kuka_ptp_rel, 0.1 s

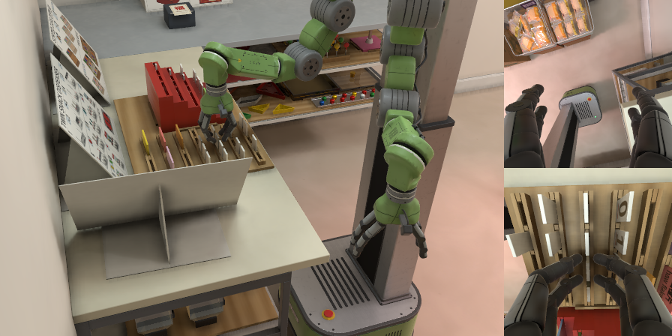R joints -13 1 22 89 121 146 134, 471 -108 926, 0 -1 -100, 100 0 0, 15, tips 19 -16 146, 18 16 146, -18 16 147, -18 -16 147. L joints 62 -30 69 71 125 141 -136, 244 507 971, 0 0 -100, 95 -32 0, 126, tips 18 74 147, 18 -74 147, -18 -74 147, -18 74 147. Torso joints 821. Base. Camera 840 1282 1872, -26 -76 -60, -95 32 2

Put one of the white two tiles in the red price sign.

R: PTP_REL {A1 -0.08, A2 -0.02, A3 -0.37, A4 0.09, A5 0.49, A6 -0.64, A7 0.57}
